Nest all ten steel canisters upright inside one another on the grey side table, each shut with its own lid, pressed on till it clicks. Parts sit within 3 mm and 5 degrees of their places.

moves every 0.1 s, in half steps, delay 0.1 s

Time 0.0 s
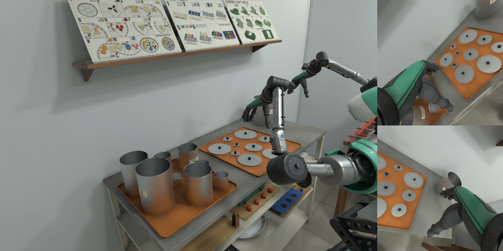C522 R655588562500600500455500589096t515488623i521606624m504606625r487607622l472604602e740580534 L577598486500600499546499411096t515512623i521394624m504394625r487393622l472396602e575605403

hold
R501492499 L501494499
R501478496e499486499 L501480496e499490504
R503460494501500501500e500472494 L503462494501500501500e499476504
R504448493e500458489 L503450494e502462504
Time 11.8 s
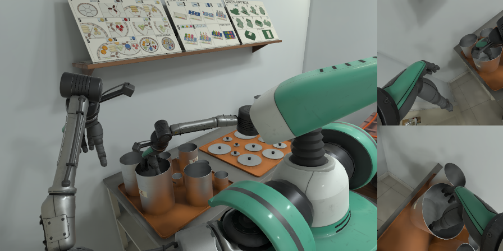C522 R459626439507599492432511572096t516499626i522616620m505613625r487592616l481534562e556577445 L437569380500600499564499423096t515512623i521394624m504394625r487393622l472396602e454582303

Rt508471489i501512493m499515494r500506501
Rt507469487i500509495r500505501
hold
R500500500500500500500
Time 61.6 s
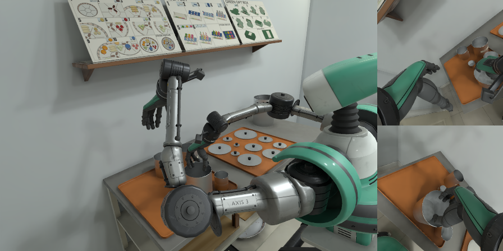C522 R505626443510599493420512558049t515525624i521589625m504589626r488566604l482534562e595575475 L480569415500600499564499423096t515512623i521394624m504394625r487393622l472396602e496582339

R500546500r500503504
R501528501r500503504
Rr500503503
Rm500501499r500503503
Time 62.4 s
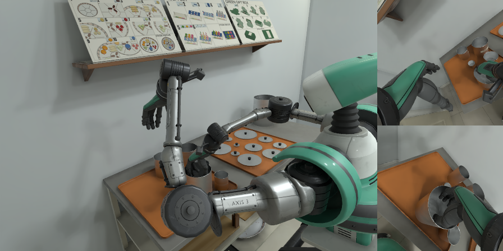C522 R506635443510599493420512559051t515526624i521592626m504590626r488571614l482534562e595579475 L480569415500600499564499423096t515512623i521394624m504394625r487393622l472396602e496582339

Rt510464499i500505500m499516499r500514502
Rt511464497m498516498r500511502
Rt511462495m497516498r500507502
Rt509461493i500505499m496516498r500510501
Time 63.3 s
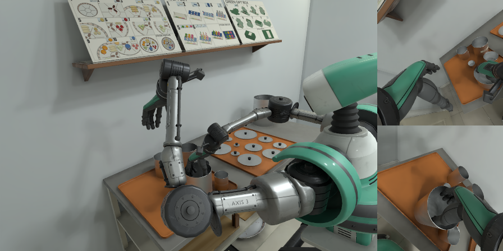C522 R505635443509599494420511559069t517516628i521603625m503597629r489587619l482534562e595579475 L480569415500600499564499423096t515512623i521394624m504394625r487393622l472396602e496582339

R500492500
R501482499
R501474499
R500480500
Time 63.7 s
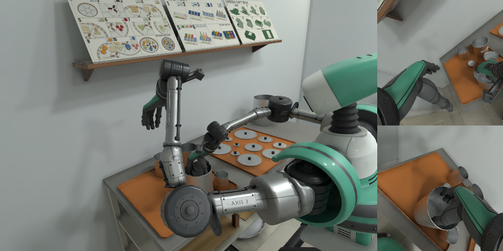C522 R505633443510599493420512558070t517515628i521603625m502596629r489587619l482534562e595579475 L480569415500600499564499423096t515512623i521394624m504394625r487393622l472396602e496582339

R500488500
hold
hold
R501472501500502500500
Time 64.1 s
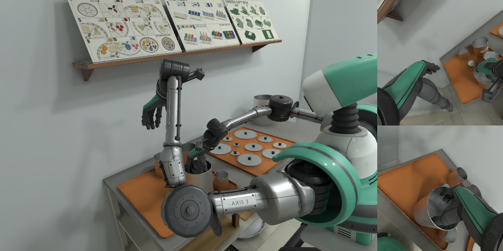C522 R505631443510599493420512558070t517515628i521603625m502596629r489587619l482534562e595578475 L480569415500600499564499423096t515512623i521394624m504394625r487393622l472396602e496582339

R503444503500504500500
R507422510501508501500
R513408518501510501500
R524408536500512500500
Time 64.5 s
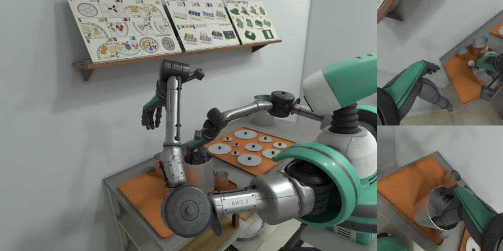C522 R506619445509599493422511562070t517514628i521603625m502595630r489587619l482534562e596573475 L480569415500600499564499423096t515512623i521394624m504394625r487393622l472396602e496582339

R535418554500512500500
R545436569501512499500
R550452579501512499500
R553464584501510501500
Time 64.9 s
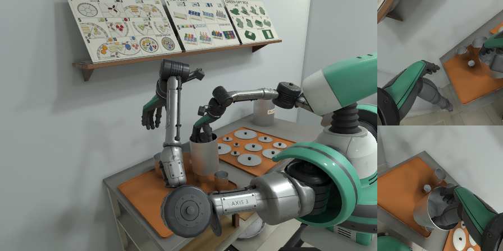C522 R514603457508599492429511569070t517514628i521603625m502595630r489587619l482534562e603565480 L480569415500600499564499423096t515512623i521394624m504394625r487393622l472396602e496582338

R556472587501510501500
R557476588500512500500
R557478588501512499500
R556476587501512499500
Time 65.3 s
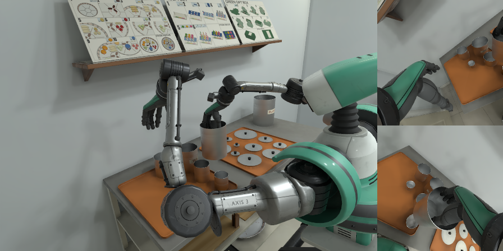C522 R526597477507599492435511575070t517514628i521603625m502595630r489587619l482534562e617564490 L480569415500600499564499423096t515512623i521394624m504394625r487393622l472396602e496582338

R556476587500512500500
R557476585501512501500
R557476588503512500500
R557476588501512499500
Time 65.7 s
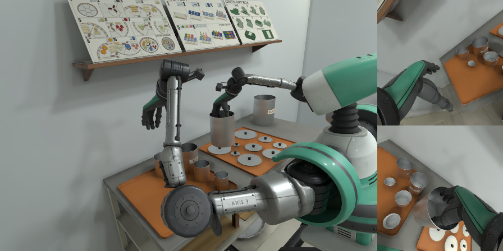C522 R539593496505600492442510581070t517514628i521603625m502595630r489587619l482534562e630564496 L480569415500600499564499423096t515512623i521394624m504394625r487393622l472396602e496582338

R556478587500512500500
R556478587501510501500
R556476587503510500500
R556476587501512499500
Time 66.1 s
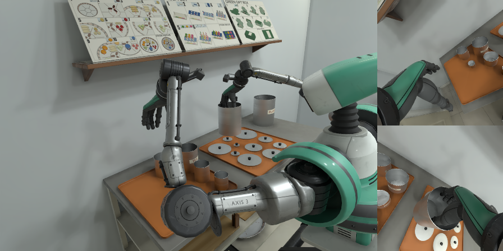C522 R551588515504600492448509585070t517514628i521603625m502595630r489587619l482534562e641565498 L480569415500600499564499423096t515512623i521394624m504394625r487393622l472396602e496582338

R556476587500512500500
R556476587501512501500
R556476587501512501500
R557476585503512500500
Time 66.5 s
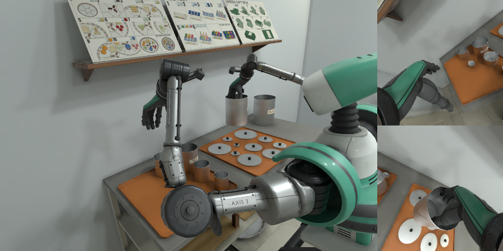C522 R563584535504600492457509590070t517514628i521603625m502595630r489587619l482534562e649566499 L480569415500600499564499423096t515512623i521394624m504394625r487393622l472396602e496582338

R557476585503512500500
R556478587501512501500
R554480586501512501500
R553482584503512500500
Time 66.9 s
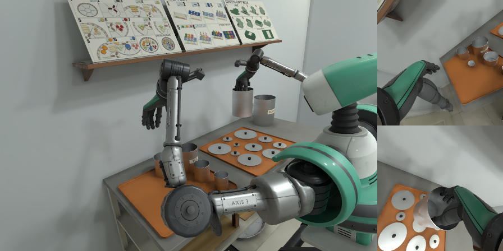C522 R576579554502600492465509593070t517514628i521603625m502595630r489587619l482534562e651565499 L480569415500600499564499423096t515512623i521394624m504394625r487393622l472396602e496582339

R550486579503510500500
R539498561501508501500
R527506541501506501500
R514506521501504499500
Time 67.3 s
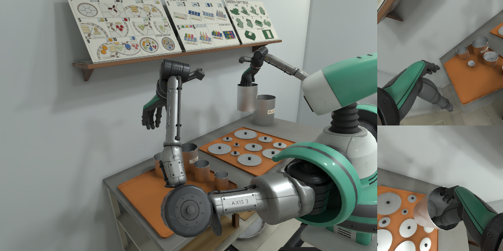C522 R585578569501600492471508595070t517514628i521603625m502595630r489587619l482534562e649564499 L480569415500600499564499423096t515512623i521394624m504394625r487393622l472396602e496582339

hold
hold
hold
hold
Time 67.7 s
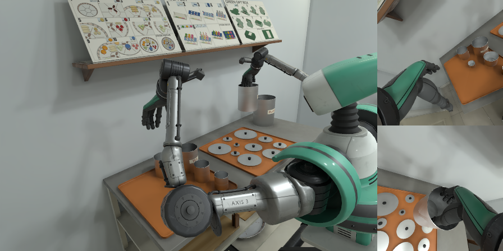C522 R586579571502600492472508596070t517514628i521603625m502595630r489587619l482534562e648564499 L480569415500600499564499423096t515512623i521394624m504394625r487393622l472396602e496582339

hold
B501498500
B503491500
B506481500
B509472500
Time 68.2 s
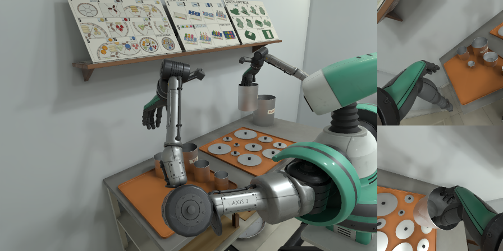C522 R587578572502600493472508596070t517514628i521603625m502595630r489587619l482534562e649564500 L481569416501600500564499423096t515512623i521394624m504394625r487393622l472396602e497582340

B512463500
B514455500
B516448500
B518443500
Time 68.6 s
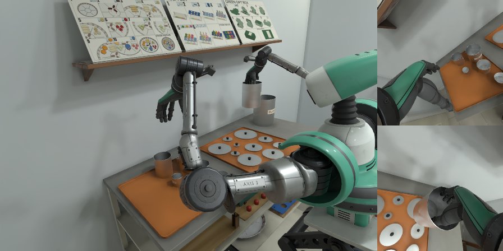C522 R597579589502600492473508596070t517514628i521603625m502595630r489587619l482534562e658564514 L491569433501600500564499423096t515512623i521394624m504394625r487393622l472396602e506582354

B520439500
B520437500
B520436500
B520437500
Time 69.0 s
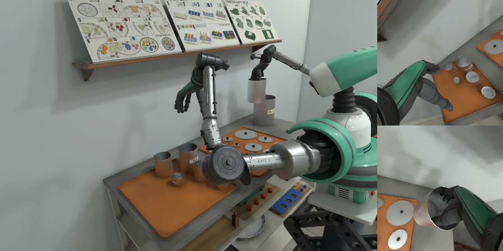C522 R613579613502600492473508596070t517514628i521603625m502595630r489587619l482534562e673564537 L506569457500600499564499423096t515512623i521394624m504394625r487393622l472396602e521582377

B519439500
B518443500
B517449500
B514456500
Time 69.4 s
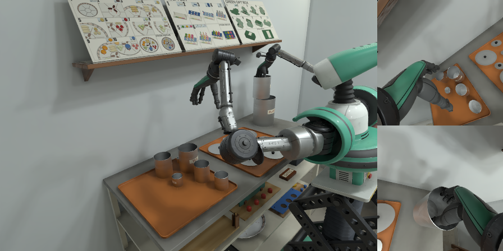C522 R628579636502600492473508596070t517514628i521603625m502595630r489587619l482534562e688564561 L521568480500600499564499423096t515512623i521394624m504394625r487393622l472396602e536582401

B511464500
B509473500
B506483500
B502492500
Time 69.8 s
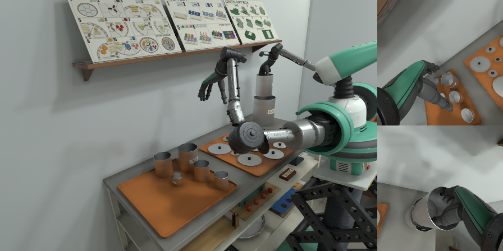C522 R636579649502600492472508596070t517514628i521603625m502595630r489587619l482534562e697564575 L530568493500600499564499423096t515512623i521394624m504394625r487393622l472396602e545582415

hold
hold
hold
hold
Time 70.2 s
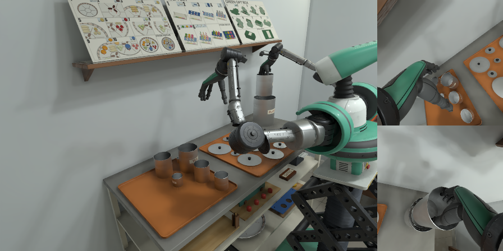C522 R635578649502600492472508596070t517514628i521603625m502595630r489587619l482534562e698564577 L529569493500600500564499423096t515512623i521394624m504394625r487393622l472396602e546582417

hold
hold
hold
hold
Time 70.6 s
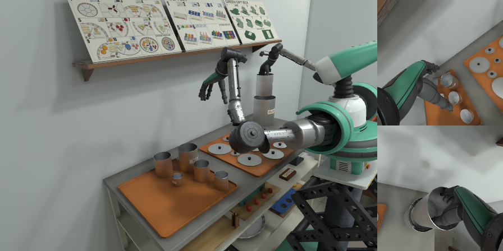C522 R636579650502600492473508596070t517514628i521603625m502595630r489587619l482534562e698564577 L530569493500600499564499423096t515512623i521394624m504394625r487393622l472396602e546582417

hold
R506514500
R510530501
R511534502
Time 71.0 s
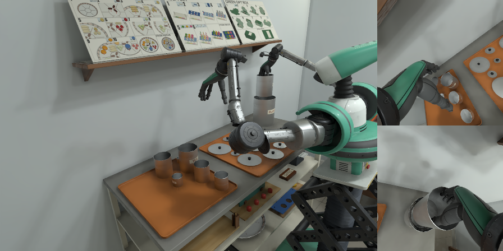C522 R636581649502600492472508596070t517514628i521603625m502595630r489587619l482534562e699565577 L530569493500600499564499423096t515512623i521394624m504394625r487393622l472396602e546582417

R509530502
R506530500
R501536499
R501550499
